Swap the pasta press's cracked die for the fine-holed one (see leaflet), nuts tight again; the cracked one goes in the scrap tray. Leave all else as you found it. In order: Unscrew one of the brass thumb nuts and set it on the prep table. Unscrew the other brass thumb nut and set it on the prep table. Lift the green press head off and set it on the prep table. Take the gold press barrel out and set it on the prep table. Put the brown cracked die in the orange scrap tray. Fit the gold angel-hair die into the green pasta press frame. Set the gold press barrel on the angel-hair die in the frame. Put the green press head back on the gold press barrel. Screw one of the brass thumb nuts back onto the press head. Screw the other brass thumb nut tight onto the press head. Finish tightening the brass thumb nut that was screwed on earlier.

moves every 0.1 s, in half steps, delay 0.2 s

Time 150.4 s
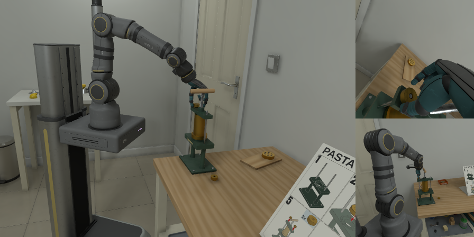C517 R525562505500600500599500516027t509510605i513562606m506536562e428489514

R515500524t502513499
R489498512t499512498
R465498496t498503500
R460498470t498497500
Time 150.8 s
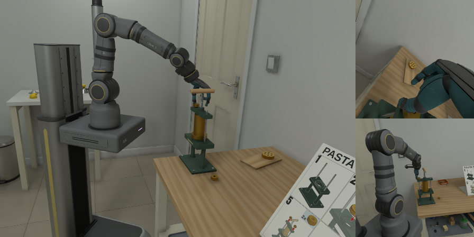C517 R529562510500600500599500516019t515517604i513562606m506536562e430489514

R471500453t498495501
R485502458
hold
hold
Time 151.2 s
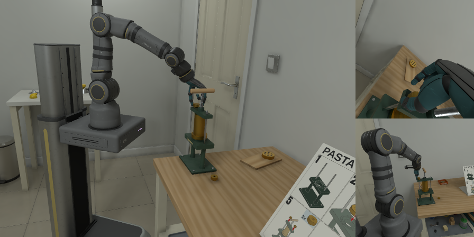C517 R523562507500600501599500516018t513519604i513562606m506536562e426489515

hold
hold
R495472498t500498500i500501500
R482450496500496500500t500493500i500507500
